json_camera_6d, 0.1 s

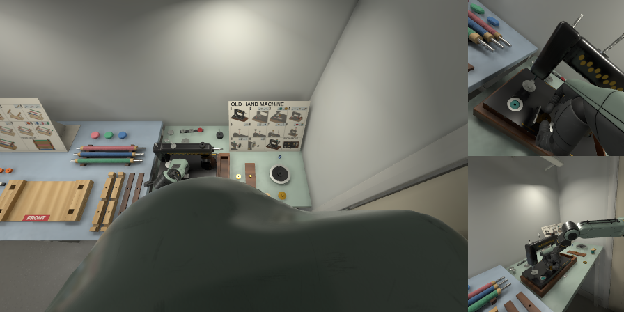R -278 99 978, 0 46 89, 2 -89 46, 9, tips 22 36 128, 24 75 130, 8 53 88, -13 48 78. Base. Camera 982, 0 -47 -89
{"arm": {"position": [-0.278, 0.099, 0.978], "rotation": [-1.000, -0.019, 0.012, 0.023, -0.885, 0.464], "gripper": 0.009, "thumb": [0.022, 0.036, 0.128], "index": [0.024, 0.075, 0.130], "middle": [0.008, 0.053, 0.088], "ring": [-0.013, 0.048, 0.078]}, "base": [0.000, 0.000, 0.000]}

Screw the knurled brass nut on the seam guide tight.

{"arm": {"position": [-0.278, 0.099, 0.978], "rotation": [-0.962, -0.240, 0.128, 0.272, -0.852, 0.447], "gripper": 0.000, "thumb": [0.022, 0.042, 0.126], "index": [0.025, 0.068, 0.128], "middle": [0.008, 0.053, 0.084], "ring": [-0.013, 0.049, 0.074]}, "base": [0.000, 0.000, 0.000]}
